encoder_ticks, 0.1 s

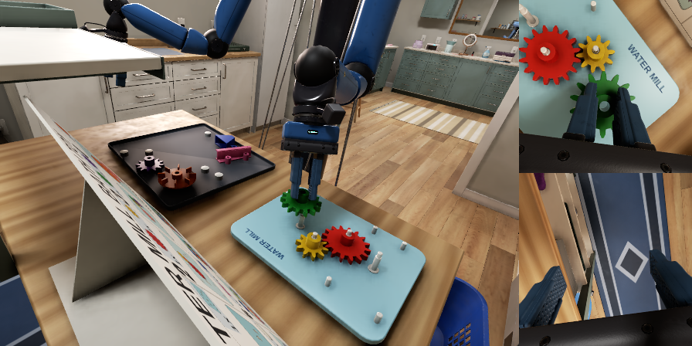R joints 34 17 96 1 -102 151, 489 -489 121, 17 -9 -98, -10 -99 7, 94. L joints 7 7 101 -14 -84 -150, 551 332 96, 36 29 -89, 63 -78 0, 21. Torso joints 781. Camera 938 516 377, -69 -51 -51, -64 76 9
2440,2245,3138,2064,883,3769,94,2133,2127,3202,1889,1087,340,21,781

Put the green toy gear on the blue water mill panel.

2440,2245,3138,2064,883,3769,94,2146,2131,3194,1884,1097,346,0,781
